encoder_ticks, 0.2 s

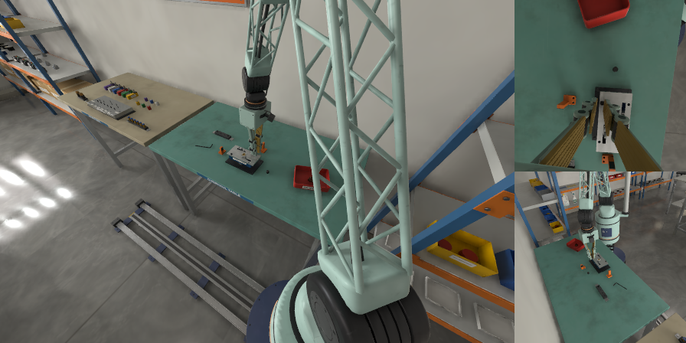R joints 5 34 115 0 31 -39, 707 -55 80, 0 0 -100, -56 83 0, 17. Torso joints 78. Base. Head -21 48. Camera 53 183 686, 63 -24 -74, -35 -94 0
2102,2435,3360,2051,2397,1608,17,78,0,0,2048,1814,2592

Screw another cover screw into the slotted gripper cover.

2089,2435,3360,2044,2394,1627,15,78,0,0,2048,1814,2592
